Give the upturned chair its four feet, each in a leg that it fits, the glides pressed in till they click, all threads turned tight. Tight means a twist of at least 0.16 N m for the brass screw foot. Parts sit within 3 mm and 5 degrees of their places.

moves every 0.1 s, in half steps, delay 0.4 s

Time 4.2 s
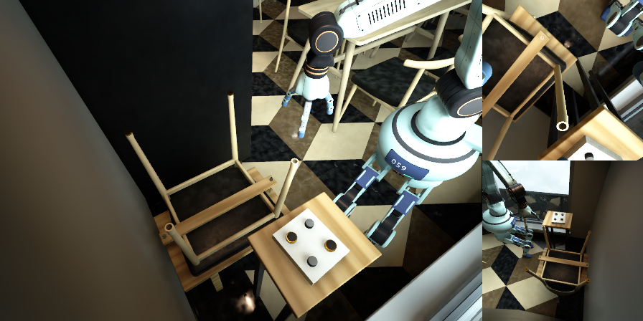C552 R546638400501600500569500428142t500418647i571541647m429541647e625539396

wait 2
R500502500e498496500
Re494490501
Re492484501
Re490480501
R500502500e488476501
Re484472500
Re482470500
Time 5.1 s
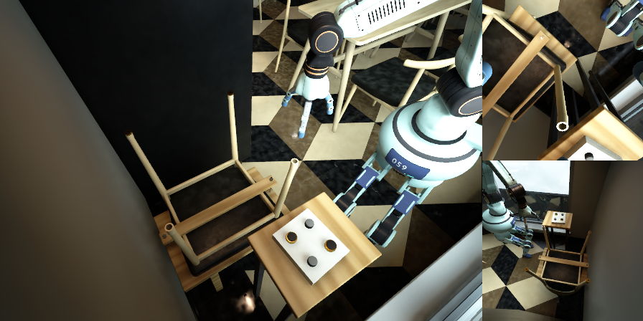C552 R546638400501600500569500428142t500418647i571541647m429541647e624538396

Re482468500
Re480468500
Re478468500
Re476466500
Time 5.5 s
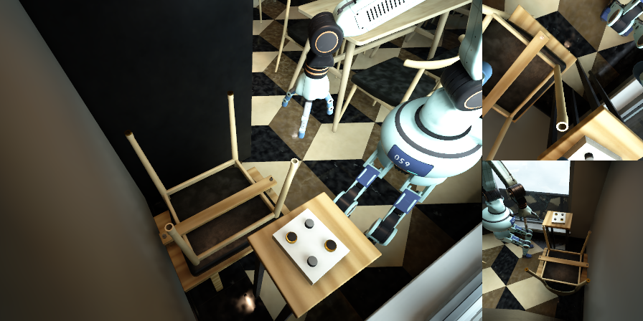C552 R546638400501600500569500428142t500418647i571541647m429541647e621533396

Re474464501
Re474466501
Re474470501
R500500500e478474502
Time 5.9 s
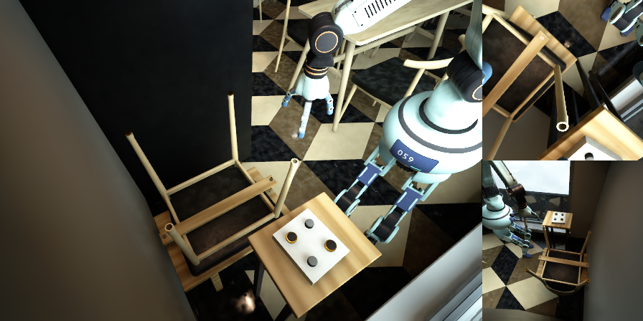C552 R546638400501600500569500428142t500418647i571541647m429541647e617526396

Re482478502
Re486484501
R500498500
Re496492500
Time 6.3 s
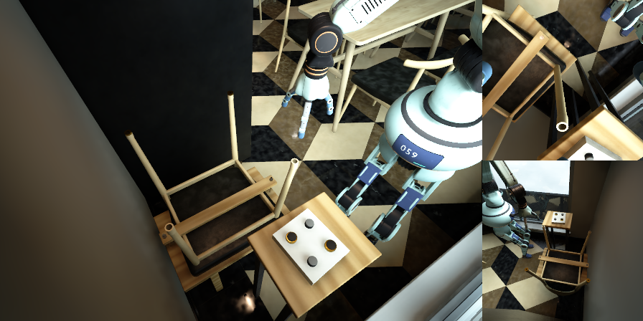C552 R546638400501600500569500428142t500418647i571541647m429541647e611518396

hold
hold
hold
hold
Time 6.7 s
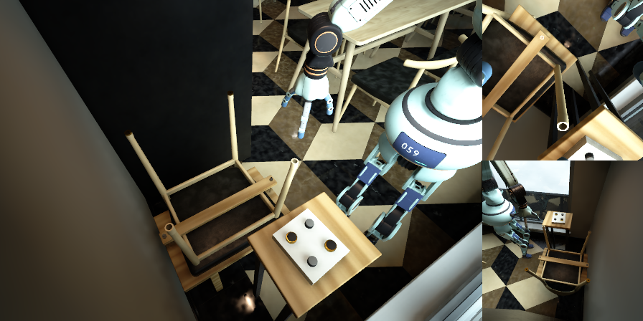C552 R546638400501600500569500428142t500418647i571541647m429541647e608515397

hold
R501498486t500512500i490494500m510494500
R505496468
R513496447t500510499i491495499m509495499
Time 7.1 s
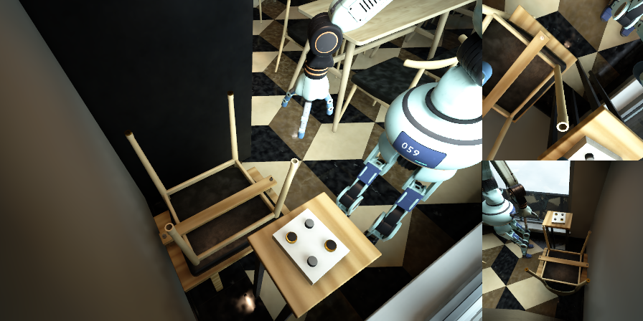C552 R546638400501600500569500428142t500418647i571541647m429541647e608514397

R521494430t500507499i491495499m509495499
R529492408t500506500i490495500m510495500
R539492395t500505500i490494500m510494500
R549492388t500506500i489494500m511494500
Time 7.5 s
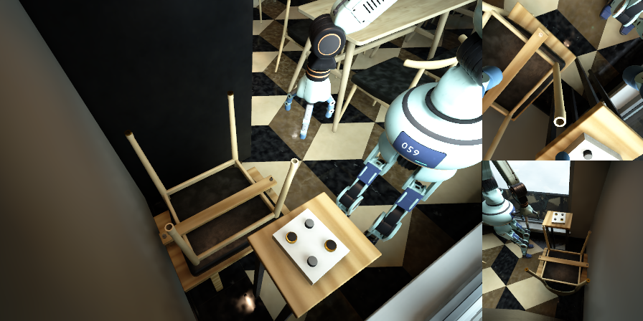C552 R547637396501600500569500428126t500429647i561535647m439535647e608514395

R558490387498500500500t500507500i490494500m510494500
R566492388t500508500i490494500m510494500
R573492393t500509500i490494500m510494500
R576492403t500509500i490494500m510494500
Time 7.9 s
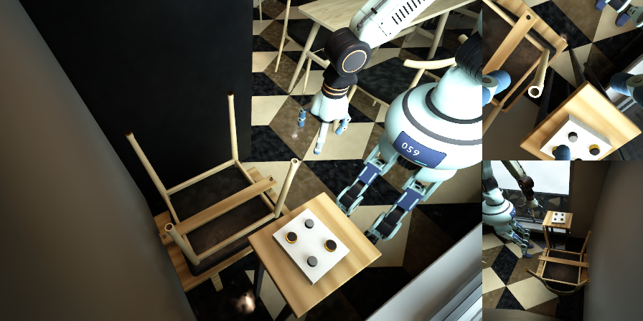C552 R554636375500600501569500428103t500437647i550529647m450529647e613512388

R579490410t500509500i495497500m505497500
R572492429t500511500i496497500m504497500
R560494446t500512500i496498500m504498500
R546496460t500503500i494497499m506497499
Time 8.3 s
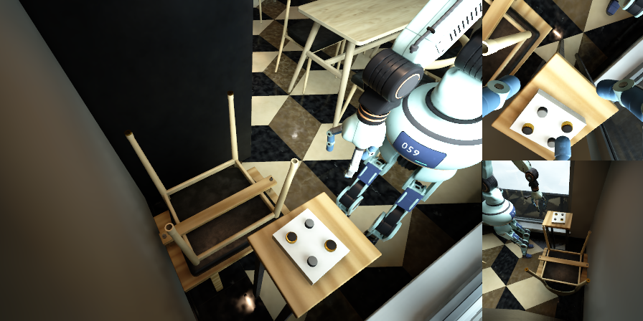C552 R568634352500600501569501428077t500447647i538522647m462522647e621510381

R533498473t500514497i479488493m521488493
R515498487498500500500t500506499i493496498m507496498
Rt500519495i483490493m517490493
R500500500t500497502i511506504m489506504
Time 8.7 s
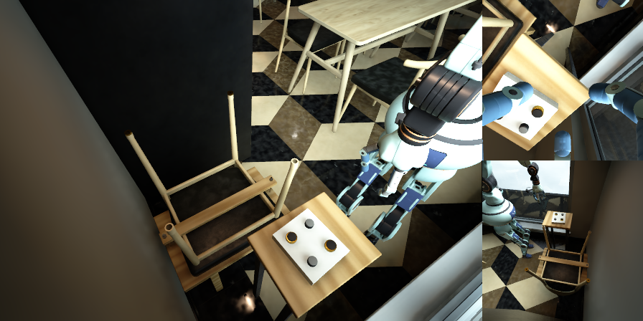C552 R583633338500600501569501428060t500460647i532518647m468518647e628508377

Ri512507504m488507504
hold
hold
B500499500
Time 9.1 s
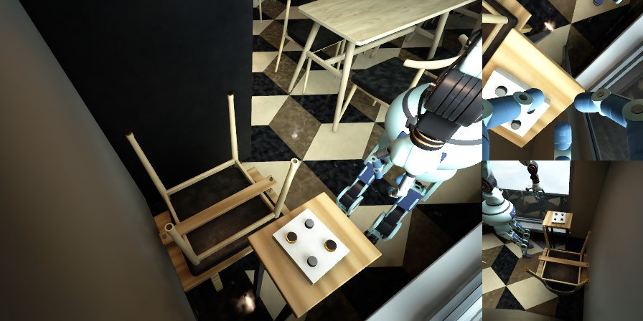C552 R586633335500600500569500428026t500474644i516509642m484509642e630508377

B502497499
B503493498
B505489496
B507486495
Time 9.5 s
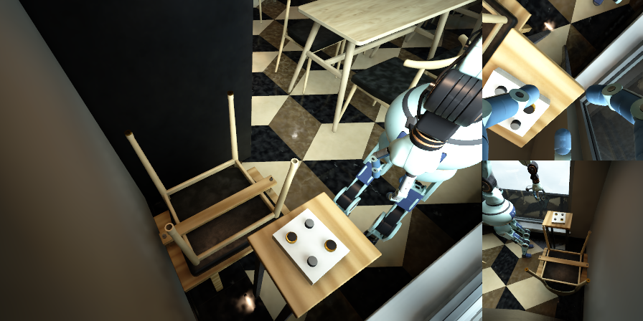C552 R586633335500600500569500428054t500465647i530517647m470517647e630508377

B508483494
B509480493
B511477492
B512474491
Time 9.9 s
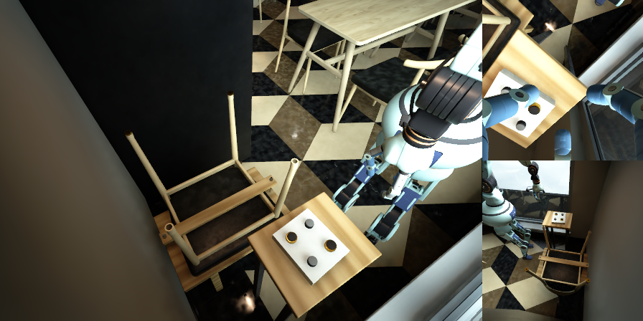C552 R582633337500600500568500427054t500465647i530518647m470518647e627508378

B513472491
B514470490
B516468489
B516466488
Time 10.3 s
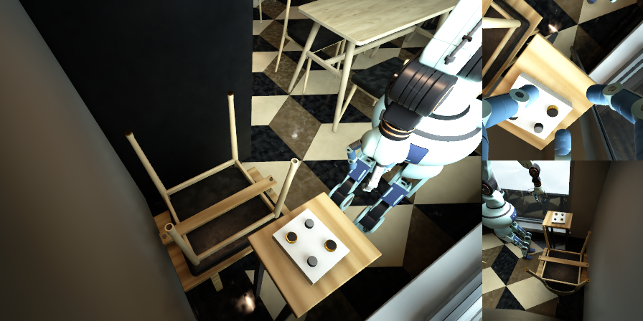C552 R571633342500600500567500426054t500465647i530518647m470518647e618508382

B517464487
B517462487
B517462487
B518460487
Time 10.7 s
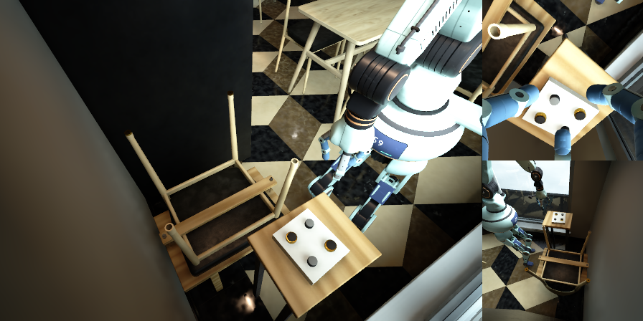C552 R555633350500600500564500423054t500465647i530518647m470518647e604508388

B519460486
B519460486
B518461487
B518462487
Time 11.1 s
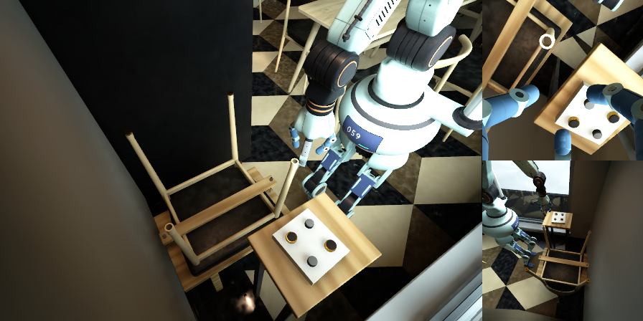C552 R537633361500600500561500421054t500465647i530518647m470518647e588508397

B517463487
B517463487
B517464488
B516467489
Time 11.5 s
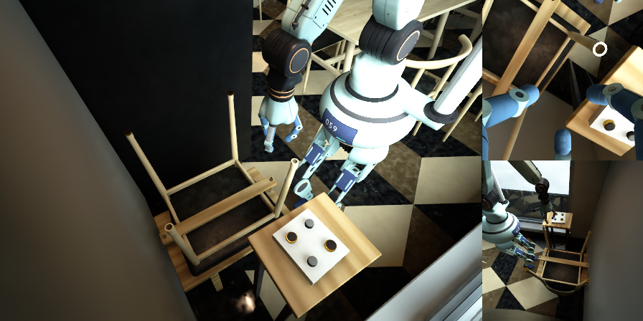C552 R517633373500600500558500419054t500465647i530518647m470518647e570508407

B514469490
B513471490
B513473490
B511476492
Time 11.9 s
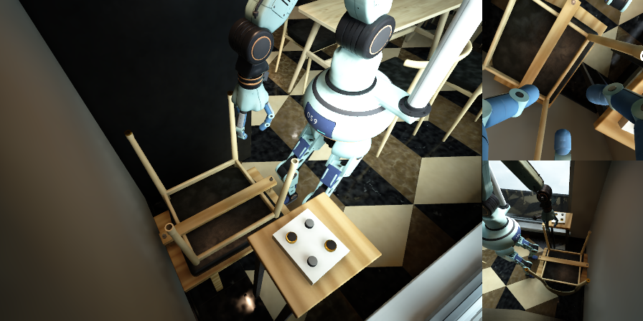C552 R500633385500600500555500416054t500465647i530518647m470518647e553508417

B510479493
B509482494
B507485495
B505489496
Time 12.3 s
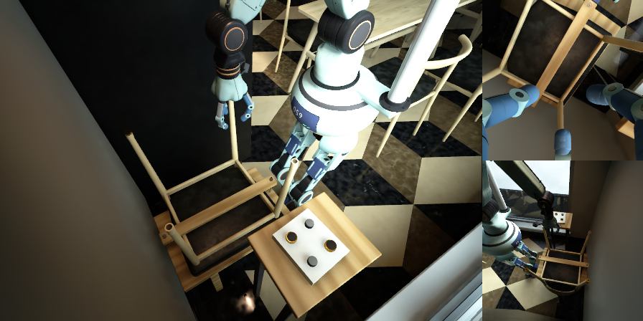C552 R487633395500600500552500415054t500465647i530518647m470518647e541508425

B504492497
B502495498
hold
hold
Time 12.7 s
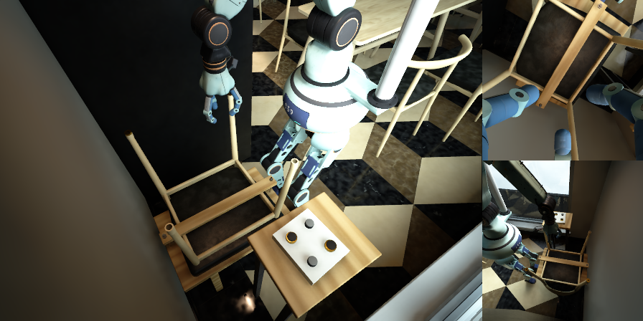C552 R479633401500600500551500414054t500465647i530518647m470518647e533508431

hold
hold
hold
hold
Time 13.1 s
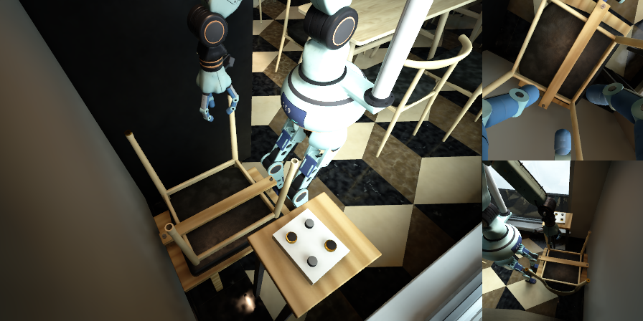C552 R478633402500600500551500414054t500465647i530518647m470518647e531508432

hold
R509502491
R518506480
R529510467
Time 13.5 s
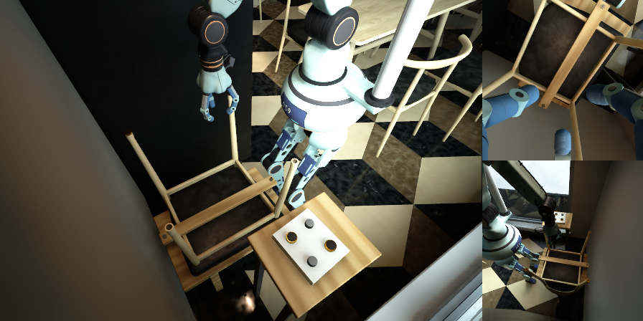C552 R478633402500600500551500414054t500465647i530518647m470518647e531508432

R541514454
R552518441
R563522430
R572526421
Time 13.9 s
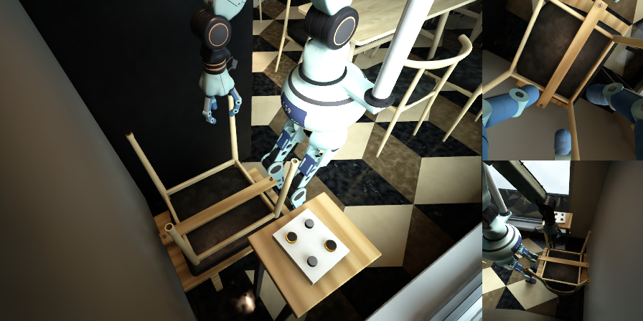C552 R481634399500600500550500414054t500465647i530518647m470518647e531508432

R579530413
R579530412
R579532410
R581532412498500498500
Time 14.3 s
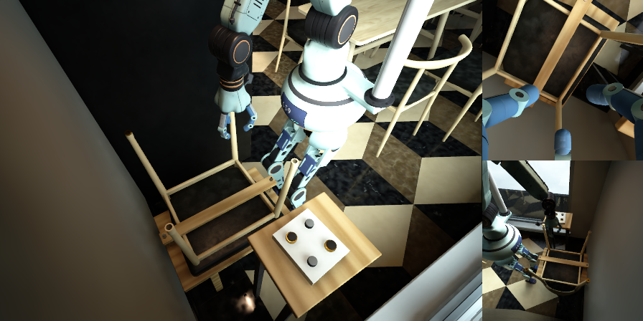C552 R493638386499600501551501414054t500465647i530518647m470518647e533509426

R581532410
R579534412
R579536410
R579536412
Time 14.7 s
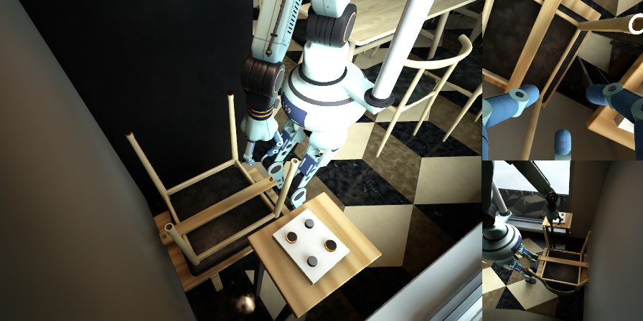C552 R510645367499600501551501414054t500465647i530518647m470518647e535512414

R577538415
R568538424
R559536432
R548532447
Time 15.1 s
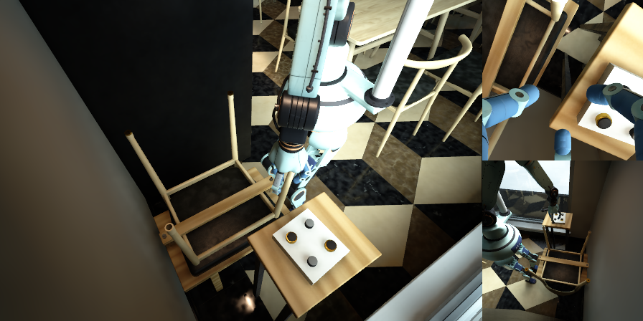C552 R527652347499600501551501414054t500465647i530518647m470518647e540519400

R536530457
R525528472
R514524485
R505514494
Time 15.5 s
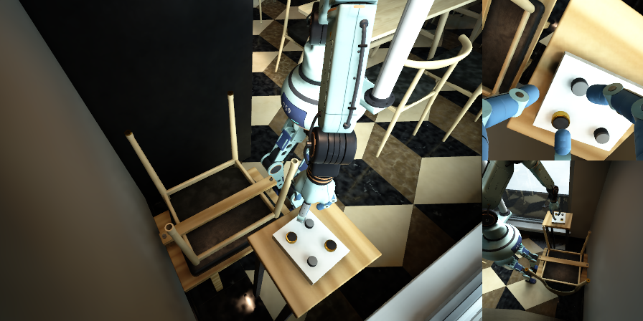C552 R541660332499600501551501414054t500465647i530518647m470518647e546528387

hold
hold
R500498500
hold
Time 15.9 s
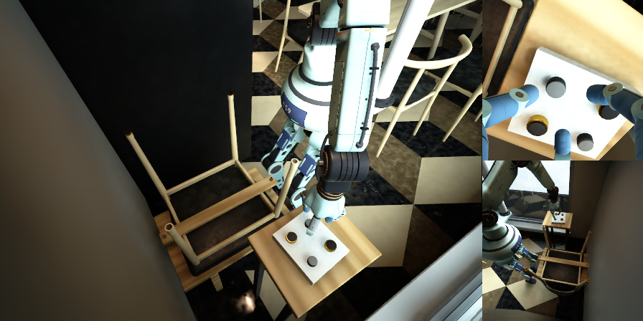C552 R545665327499600500551501414054t500465647i530518647m470518647e549534381

hold
R500502500t500504499i496497499m504497499
R498506502t500516495i481489493m519489493
R496510504t500505499i495497499m505497499
R495510506t500516494i481489492m519489492
R496510504t500495502i507504503m493504503
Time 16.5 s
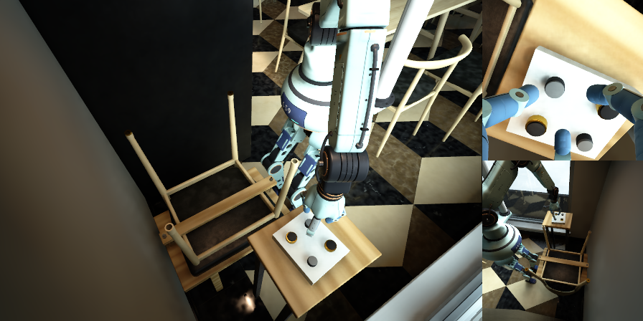C552 R546665326500600500551500414054t500465647i530518647m470518647e549534380

R496510504
R496512504
R498512504i505503502
R498510504
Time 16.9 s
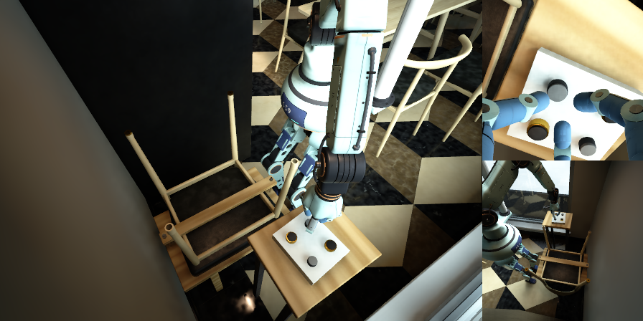C552 R545667327500600500551500414020t500480643i515508642m485508642e548535380

R498510504
R498510502
R498510500
R500510500
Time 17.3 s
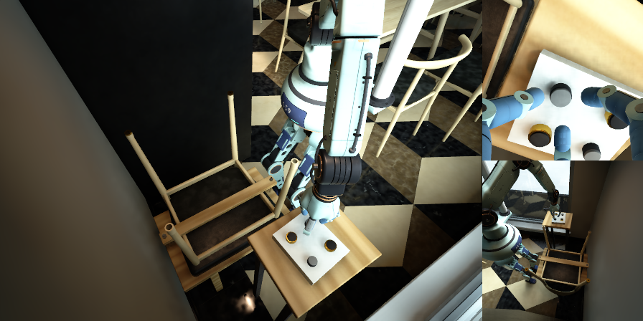C552 R544670328500600500551500414043t500471646i526515646m474515646e548536379

R500512502
R500512502
R500512500
R500510498
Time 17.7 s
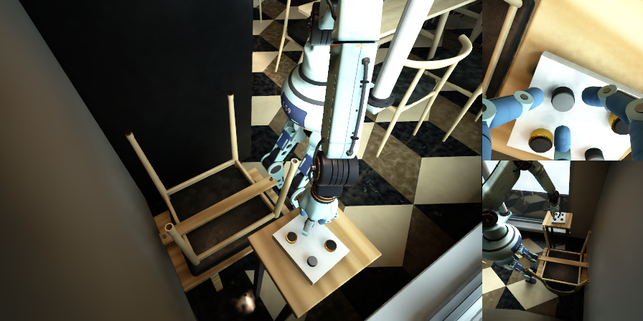C552 R544672328500600500551500414044t500470646i526515647m474515646e547538378

R500510500
R500512500
R500500500
hold
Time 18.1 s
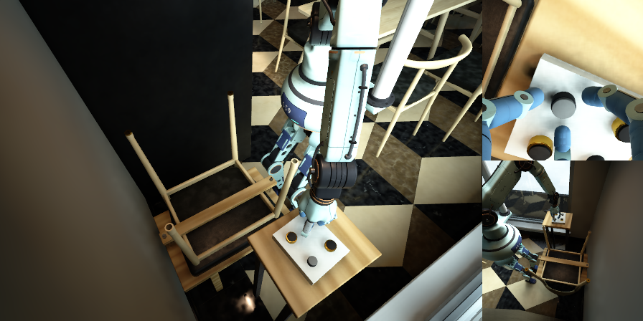C552 R544674328500600500551500414044t500470646i526515647m474515646e547539377

hold
hold
hold
hold
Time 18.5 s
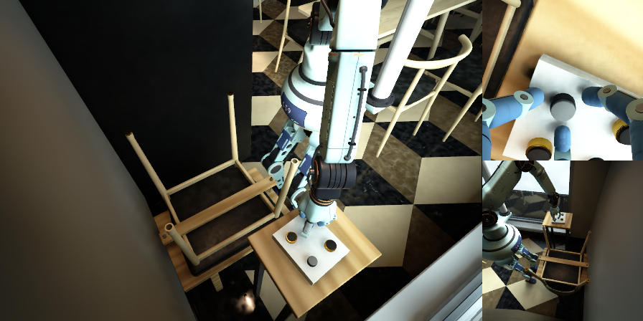C552 R544675328500600500551500414044t500470646i526515647m474515646e547540377

Rt500502500i497498500m502499500
Rt500504500i496497500m503498500
Ri496497500m504498501
Rt500504501i495498500
Rt500504500i495498500m504498500
Rt500504500i495498500m505497500
Rt500505500i496497500m505497500
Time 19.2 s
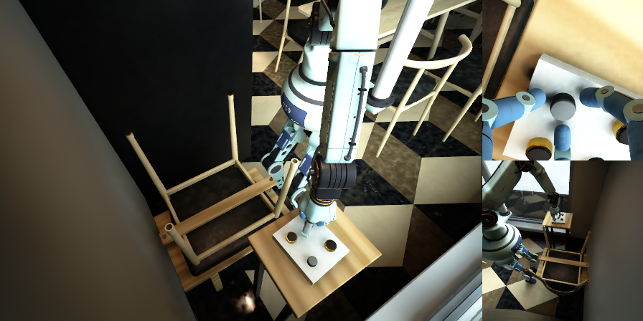C552 R544675328500600500551500414038t500473646i524513647m476514646e547540377

Rt500505500i500499500m505497500
Rt500505500m505497500
Rt500505500m505497500
Rt500501499i497498499m502499499
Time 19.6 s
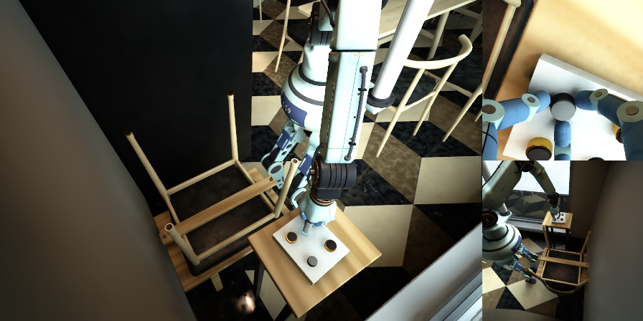C552 R544675328500600500551500414028t500478646i519511647m481511647e547540377

Rt500506497i490494496m508495496
Rt500510495i484491493m513492492
Rt500509496i487493494m511493494
Rt500509496
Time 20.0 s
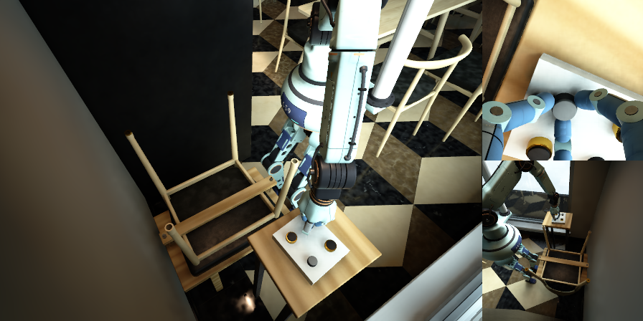C552 R544675328500600500551500414023t500482647i519511647m485509648e547540377

Rm511494494
Rt500510496m512494494
hold
Rt500510495i487493493m512493493
Rt500511495i486492493m513492493
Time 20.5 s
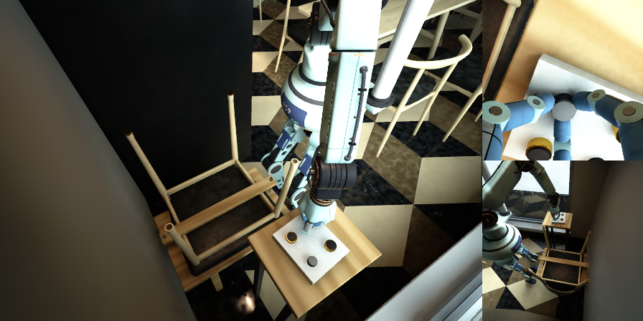C552 R544675328500600500551500414020t500482646i517510646m485508646e547540377

R500496500i485492492m514492492
R500490500i485491492
R500482500t500512494m515491491
R500474500i484491491
R500466502
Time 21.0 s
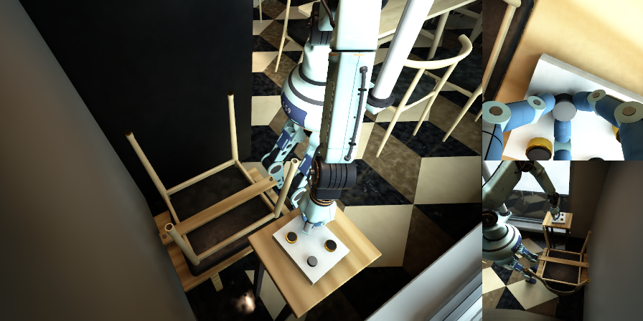C552 R544675328500600500551500414020t500483646i517510646m485508646e547540377

R500460502i483490491
R499450514t500513494m516491491
R497444532
R492440559i483490490
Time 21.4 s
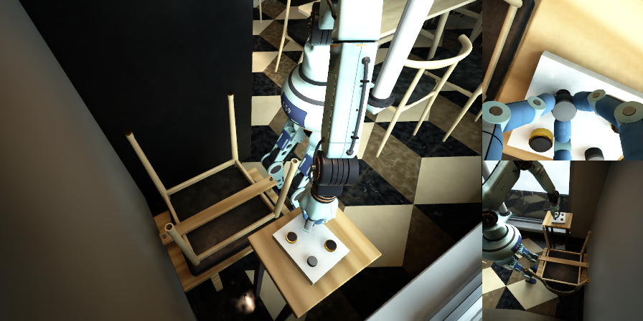C552 R544670328500600500551500414020t500483646i517510646m486508646e547537378

R488440583
R484444599
R483448609
R485460605
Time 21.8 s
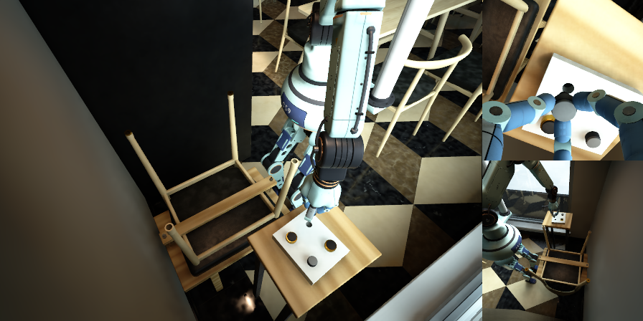C552 R543659333500600500551500414019t500483646i517510646m486508646e548529385

R486470599
R488484583
R489496569
R493508548
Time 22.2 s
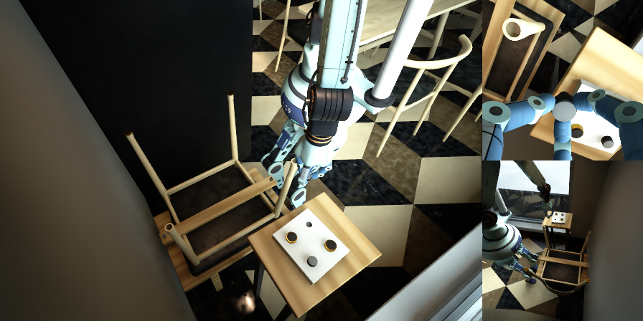C552 R540648355500600499551499414019t500483646i517510646m486508646e547515403

R497516528
R499514512
hold
hold
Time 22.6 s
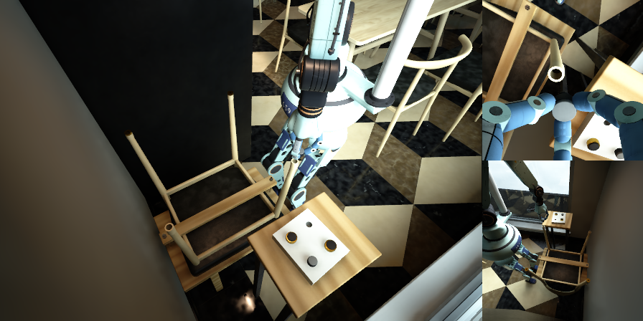C552 R538645372500600499551499414019t500483646i517510646m486508646e547508416

R500500500
R498504500
R498510500
R498512500
R500510500
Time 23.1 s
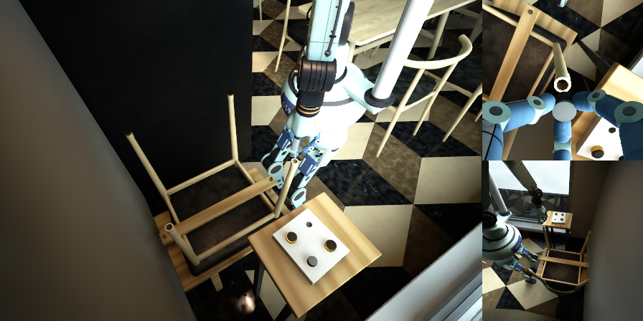C552 R538647374500600500551500414019t500483646i517510646m486508646e546508416

R500510500
R500510502
R498512502
R498512500
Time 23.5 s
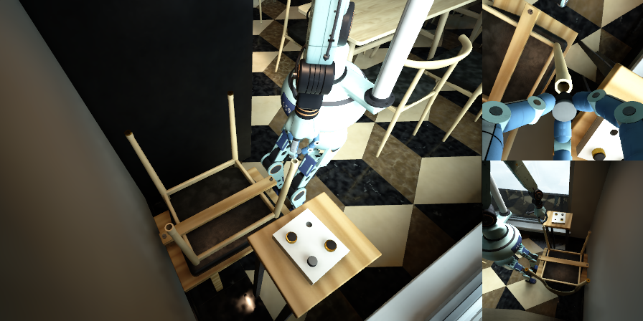C552 R537649374500600500551500414019t500483646i517510646m486508646e546509414

R500510500
R500510500
R500510500
R500510500
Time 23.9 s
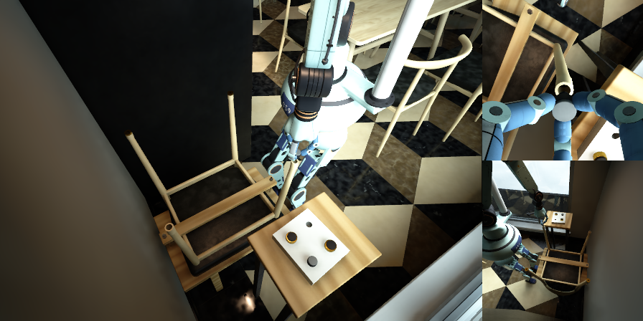C552 R537651375500600500551500414019t500483646i517510646m486508646e545510412

R500510500
R500512500
R500512500
R500510500
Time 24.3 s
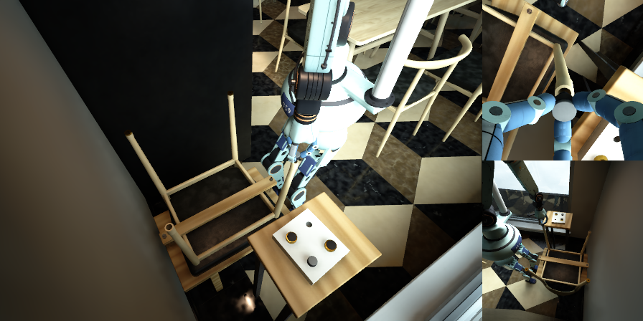C552 R537653374500600500551500414019t500483646i517510646m486508646e544511410

R500510500
R500510500
R500510500
R500510500
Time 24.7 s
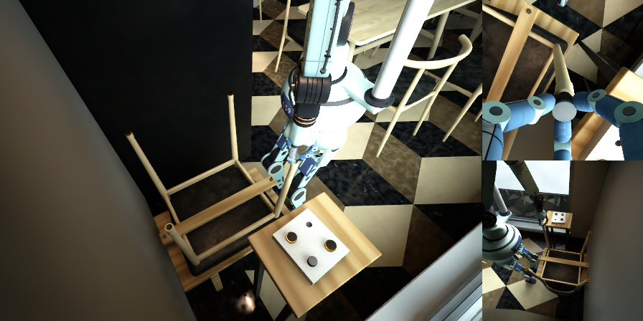C552 R537656374500600500551500414019t500483646i517510646m486508646e543513408

R500512500
R500512500
R500500500
R500498500
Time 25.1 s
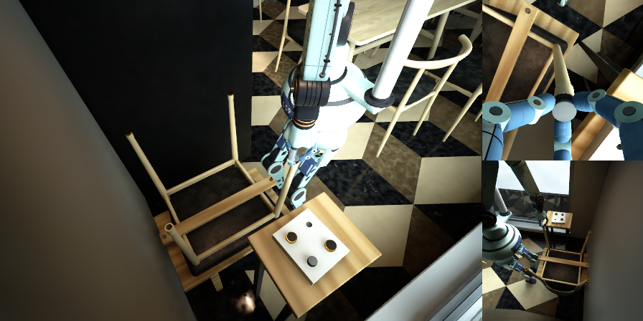C552 R537658374500600500551500414019t500483646i517510646m486508646e543514406

hold
hold
hold
hold
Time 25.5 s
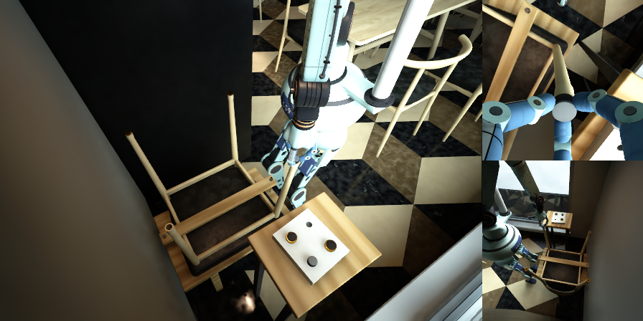C552 R537658374500600500551500414019t500483646i517510646m486508646e543514405

R500502500t500519490i477486486m522487486
R500506500t500525484i469482478m530482477
R500512500t500526484i469482477
R500514500
R500518498m530482477
R500522498t500524485i469481477m531482476
R500526500
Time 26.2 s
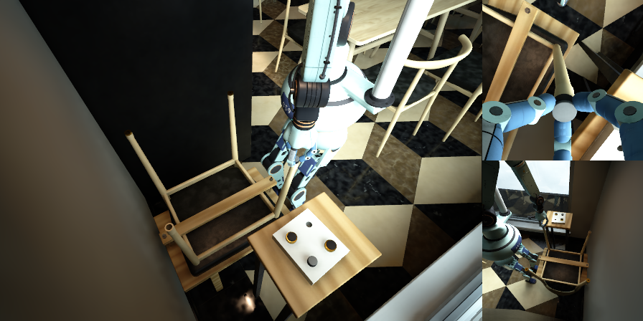C552 R537659375500600500551500414019t500484646i517510646m486508646e543515405

R500500498
hold
hold
hold
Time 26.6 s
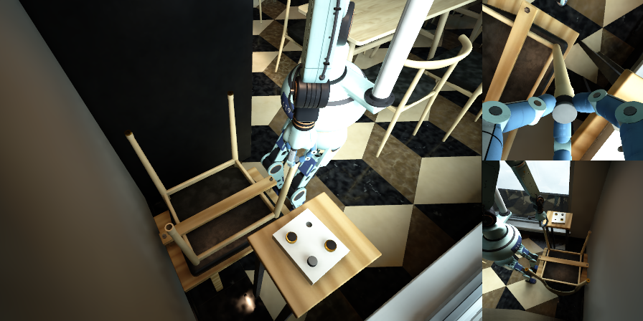C552 R537659374500600500551500414018t500484645i516510645m486508645e542515404

hold
hold
R500500500500496500500t500521489i472484482m527485481
R500500500500492500500t500509496i487493494m512493494
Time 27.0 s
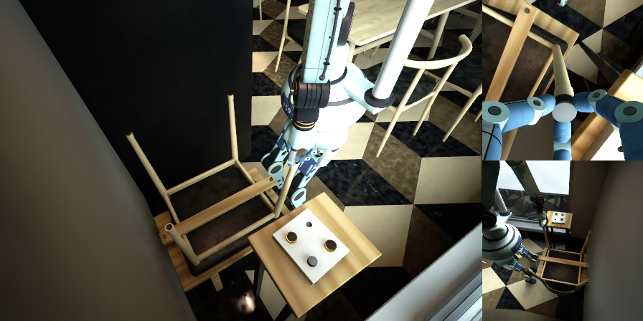C552 R537659374500600500551500414018t500484645i517510645m486508645e542515405

R500496500t500499500i501500500m500501500
R500490500t500497500i502501500m498501500
R498480500t500496500i504502500m497502500
R500470500t500485500i512507500m486509500
R500464502t500485500i513507500m486509500
